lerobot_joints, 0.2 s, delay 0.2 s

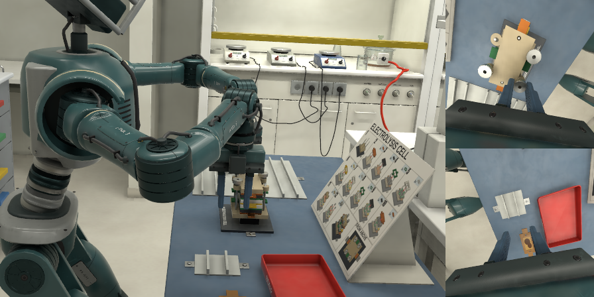R joints 82 66 -73 126 94 -100 -22, 356 -258 171, 0 0 -100, 99 -13 0, 42. L joints 90 27 -90 103 -90 90 168, 427 65 133, 0 0 -100, -100 -5 0, 24. Torso joints 385. Base. Camera 128 -1343 619, 17 94 -29, 99 -16 5
{"right_j1.pos": 82.3, "right_j2.pos": 66.1, "right_j3.pos": -73.2, "right_j4.pos": 126.5, "right_j5.pos": 93.6, "right_j6.pos": -99.7, "right_j7.pos": -22.1, "right_grip.pos": 38, "left_j1.pos": 90.0, "left_j2.pos": 26.9, "left_j3.pos": -89.8, "left_j4.pos": 102.8, "left_j5.pos": -89.7, "left_j6.pos": 90.2, "left_j7.pos": 168.4, "left_grip.pos": 22, "t1.pos": 385.2, "forward.pos": 0.0, "left.pos": 0.0, "turn_left.pos": 0.0}

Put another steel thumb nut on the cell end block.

{"right_j1.pos": 82.3, "right_j2.pos": 66.1, "right_j3.pos": -73.2, "right_j4.pos": 126.3, "right_j5.pos": 93.6, "right_j6.pos": -99.8, "right_j7.pos": -22.2, "right_grip.pos": 38, "left_j1.pos": 89.2, "left_j2.pos": 26.8, "left_j3.pos": -90.3, "left_j4.pos": 102.7, "left_j5.pos": -90.5, "left_j6.pos": 89.6, "left_j7.pos": 151.1, "left_grip.pos": 0, "t1.pos": 385.2, "forward.pos": 0.0, "left.pos": -0.1, "turn_left.pos": 0.0}
